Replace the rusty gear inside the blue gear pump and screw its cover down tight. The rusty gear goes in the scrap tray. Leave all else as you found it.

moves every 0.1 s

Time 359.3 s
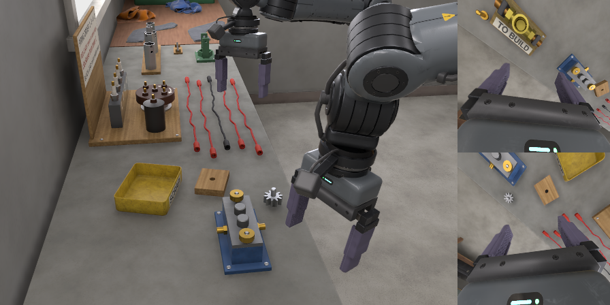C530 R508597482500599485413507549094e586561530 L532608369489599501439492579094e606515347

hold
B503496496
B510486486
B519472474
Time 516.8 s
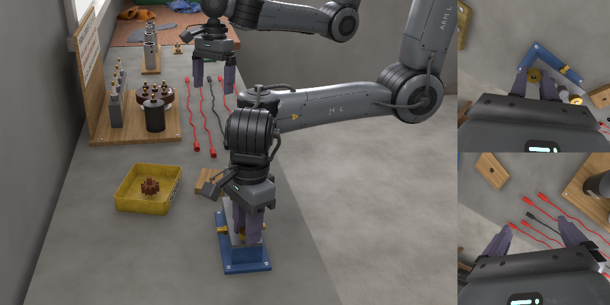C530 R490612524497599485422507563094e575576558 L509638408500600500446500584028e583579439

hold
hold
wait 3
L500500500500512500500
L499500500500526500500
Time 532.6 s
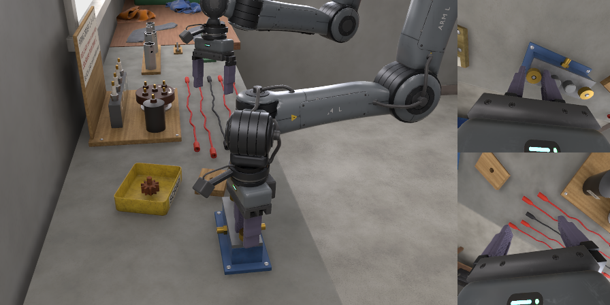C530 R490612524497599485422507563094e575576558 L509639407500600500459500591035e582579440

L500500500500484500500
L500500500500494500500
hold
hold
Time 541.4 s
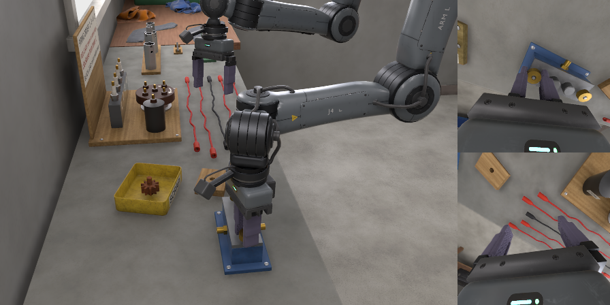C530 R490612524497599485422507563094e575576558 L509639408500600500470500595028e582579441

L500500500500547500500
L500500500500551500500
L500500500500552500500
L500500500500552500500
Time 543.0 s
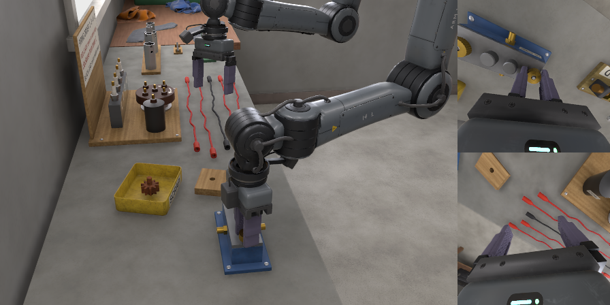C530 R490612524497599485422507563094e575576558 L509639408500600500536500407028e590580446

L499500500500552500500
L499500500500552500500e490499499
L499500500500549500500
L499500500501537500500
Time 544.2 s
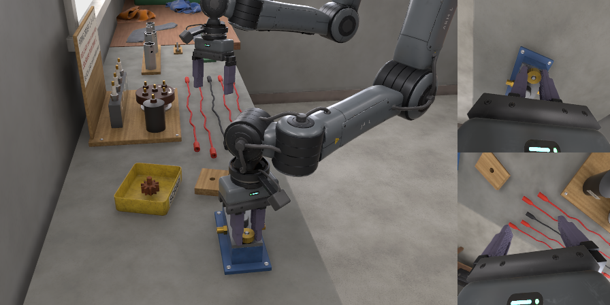C530 R490612524497599485422507563094e575576558 L509639407500600500403500476028e583579444

L500500500500548500500e493498497
L500500500500532500500
L500500500500516500500e500500501
L500500500500508500500
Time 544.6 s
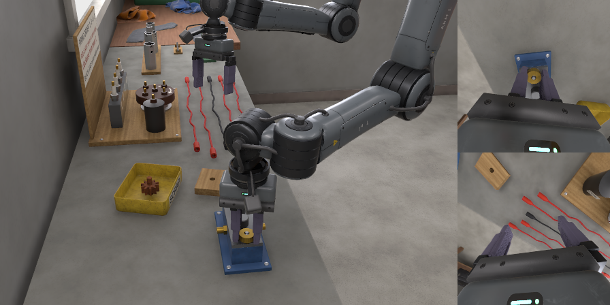C530 R490612524497599485422507563094e575576558 L509639407500600500402500518028e581579443

L500500500500507500500
L500500500500507500500
L500500500500508500500
L500500500500513500500e501499501
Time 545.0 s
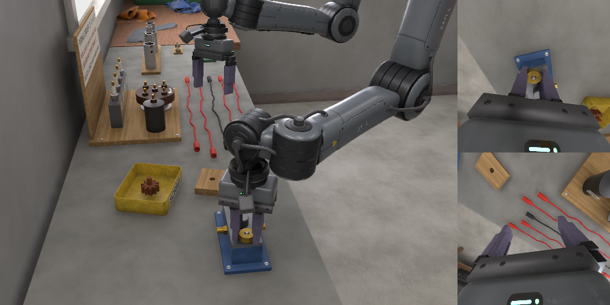C530 R490612524497599485422507563094e575576558 L509639407500600500405500530028e580579442

L500500500500518500500
L500500500500520500500e500500501
L500500500500520500500
L500500500500498500500
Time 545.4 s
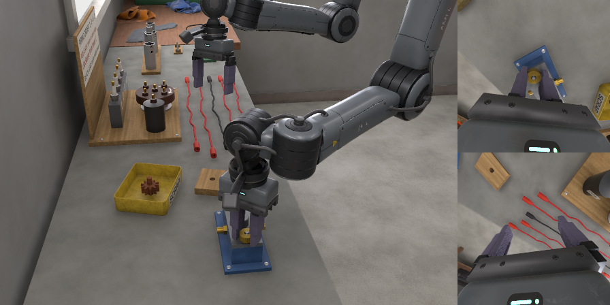C530 R490612524497599485422507563094e575576558 L509639407500600500415500552028e580579443

hold
hold
hold
hold
L500500500500505500500
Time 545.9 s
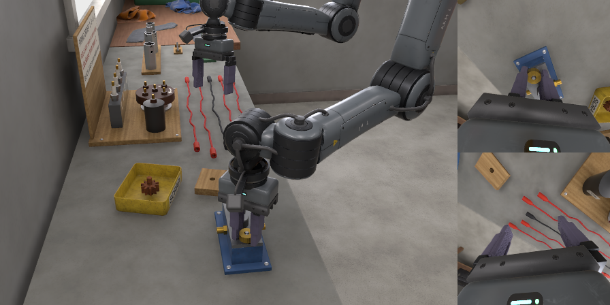C530 R490612524497599485422507563094e575576558 L509639407500600500411500546028e581579443

L500500500500511500500
L500500500500515500500
L500500500500515500500e500500501
L500500500500513500500
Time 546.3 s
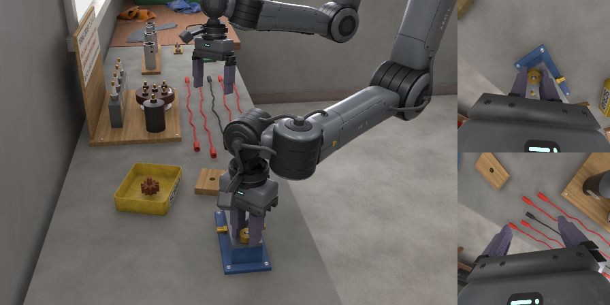C530 R490612524497599485422507563094e575576558 L509639407500600500421500561028e580579443

L500500500500511500500
L500500500500508500500
hold
hold
L500500500500503500510
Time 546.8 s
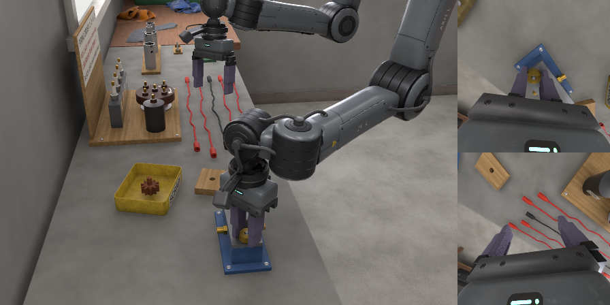C530 R490612524497599485422507563094e575576558 L509639407500600500425500566028e580579443

L500500500500503500507
hold
hold
L500496500e500500507
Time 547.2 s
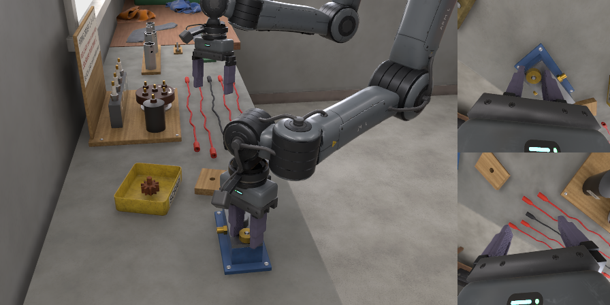C530 R490612524497599485422507563094e575576558 L509639407500600500426500568038e580579442

L500489500e497499516
L502484499498500500527e500500515
L505482497493500501500e510501507
L509483494488500501500e522503493
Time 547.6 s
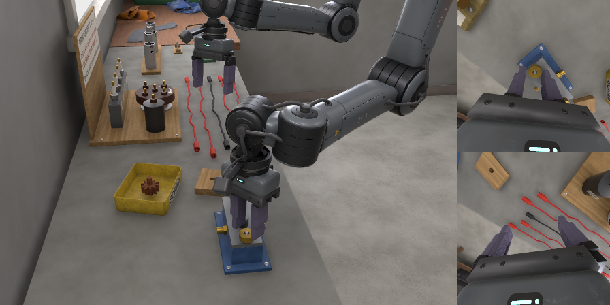C530 R490612524497599485422507563094e575576558 L509633407499600495427503568035e581579448

L511485492485500502500e533503477
L511486491484500502500e537500466
L511486492483500502500e535495459
L511486493483500503500e529491455
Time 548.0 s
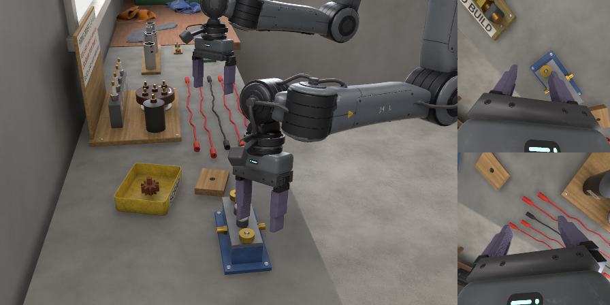C530 R490612524497599485422507563094e575576558 L514626403496596471426517565065e596579434

L512486493484500503500e523488455
L512486492484500502500
L511486492483500502500
L510486494485500502500
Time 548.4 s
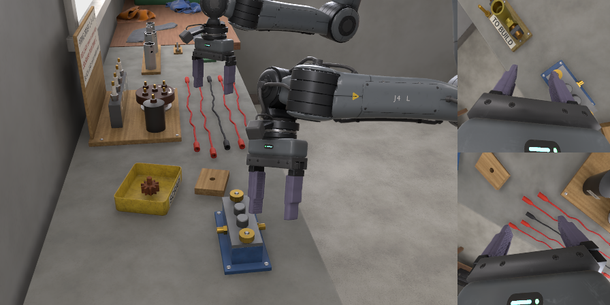C530 R490612524497599485422507563094e575576558 L519620401493586450426529560065e604572414

L509488495488500502500
L506493497492500501500
L502497498496500500500
L500499499499500500500
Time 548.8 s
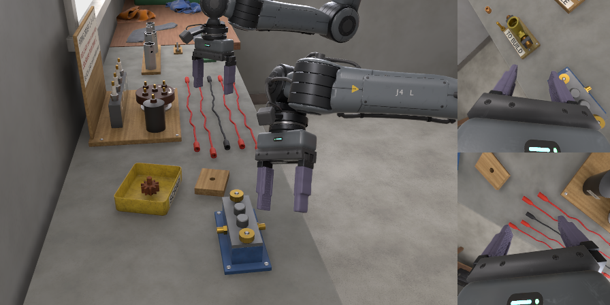C530 R490612524497599485422507563094e575576558 L522616399491577436425537555065e605569408

hold
hold
hold
hold
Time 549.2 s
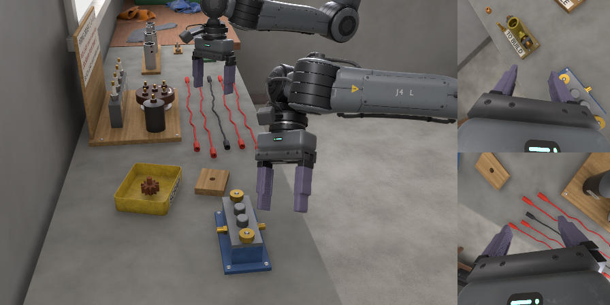C530 R490612524497599485422507563094e575576558 L522616399491577436425537555065e605569408

hold
hold
hold
hold
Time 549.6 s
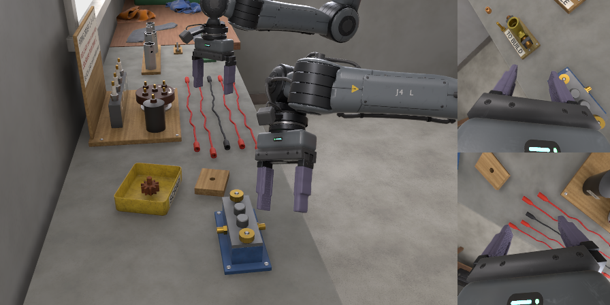C530 R490612524497599485422507563094e575576558 L522616399491577436425537555065e605569408

done
